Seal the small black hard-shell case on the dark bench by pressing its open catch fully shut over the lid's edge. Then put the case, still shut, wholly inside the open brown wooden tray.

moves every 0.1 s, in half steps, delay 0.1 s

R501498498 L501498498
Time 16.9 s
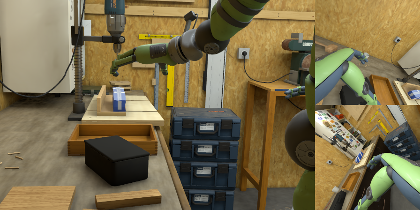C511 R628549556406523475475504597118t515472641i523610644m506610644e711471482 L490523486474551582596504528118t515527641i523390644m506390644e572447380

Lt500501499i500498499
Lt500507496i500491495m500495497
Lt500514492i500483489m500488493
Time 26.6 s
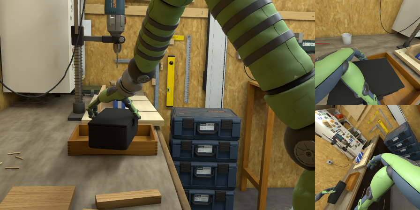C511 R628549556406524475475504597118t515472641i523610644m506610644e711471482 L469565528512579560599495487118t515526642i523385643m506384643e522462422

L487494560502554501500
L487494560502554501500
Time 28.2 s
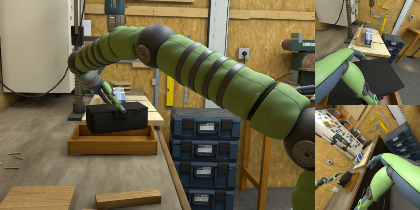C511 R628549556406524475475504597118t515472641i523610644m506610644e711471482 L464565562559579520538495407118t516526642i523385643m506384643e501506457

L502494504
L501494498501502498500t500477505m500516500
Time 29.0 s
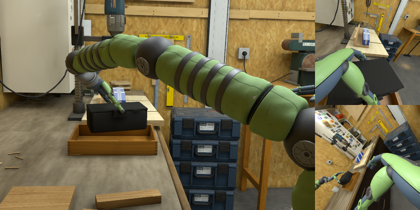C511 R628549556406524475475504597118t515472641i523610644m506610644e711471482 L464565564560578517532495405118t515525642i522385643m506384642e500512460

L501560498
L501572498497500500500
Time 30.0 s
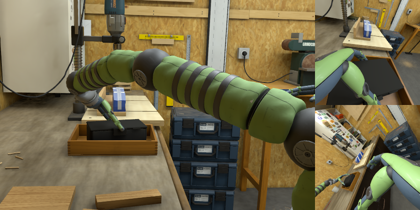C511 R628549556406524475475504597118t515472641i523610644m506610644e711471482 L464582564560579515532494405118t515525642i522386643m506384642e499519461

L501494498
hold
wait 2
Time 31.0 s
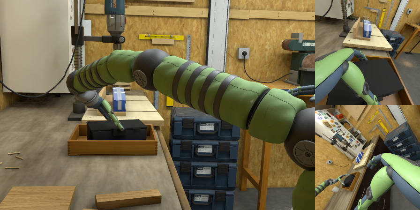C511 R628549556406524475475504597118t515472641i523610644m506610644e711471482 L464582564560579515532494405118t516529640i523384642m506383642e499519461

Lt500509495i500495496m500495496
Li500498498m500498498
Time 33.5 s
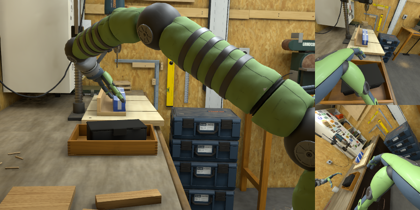C511 R628549556406524475475504597118t515472641i523610644m506610644e711471482 L467555551560579515532494406118t515546629i524372632m506372632e502494447

hold
hold
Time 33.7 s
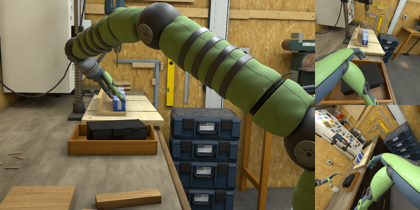C511 R628549556406524475475504597118t515472641i523610644m506610644e711471482 L467555551560579515532494405118t515546629i524372632m506372632e502493447

hold
L504496498
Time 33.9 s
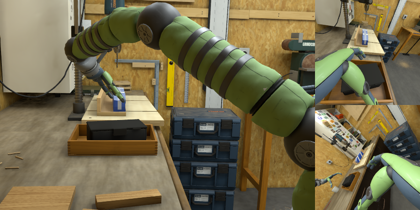C511 R628549556406524475475504597118t515472641i523610644m506610644e711471482 L467554551560579515532494405118t515546629i524372632m506372632e502493447

hold
hold
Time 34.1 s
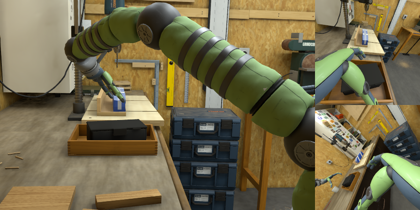C511 R628549556406524475475504597118t515472641i523610644m506610644e711471482 L467555551560579515532494405118t515546629i524372632m506372632e502493447

hold
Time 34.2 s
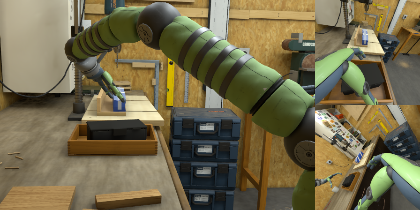C511 R628549556406524475475504597118t515472641i523610644m506610644e711471482 L467554551560579515532494405118t515546629i524372632m506372632e502493447

L502496497
done
